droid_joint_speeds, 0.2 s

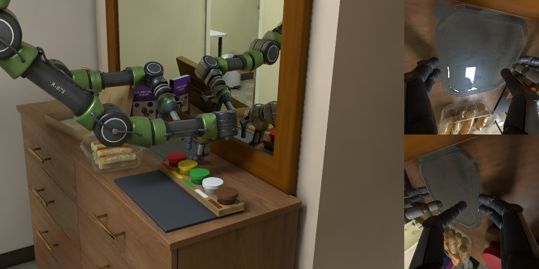R joints 18 40 51 73 -103 87, 684 -232 937, 5 55 -83, -8 -83 -55, 21, tips 0 -18 146, 12 20 147, -12 20 148. L joints -17 49 44 56 -82 99, 696 -100 948, -3 -29 -96, -8 -95 29, 113, tips 0 64 146, 12 -65 146, -12 -66 146. Torso joints 641. Base. Camera -336 -1530 1588, 60 73 -34, 78 -63 2

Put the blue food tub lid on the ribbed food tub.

[0.00, -0.01, 0.49, 0.11, -0.13, 0.47, 0.95, 0.000, 0.000, 0.000, 0.000, 0.000, 0.000, 0.000, -0.008, 0.001, 0.00, 0.03, 0.42, -0.04, -0.25, 0.37, 0.23, 0.000, 0.000, 0.000, 0.000, 0.008, -0.002, 0.000, 0.007, -0.003, 0.000, 0.000, 0.000, 0.00]
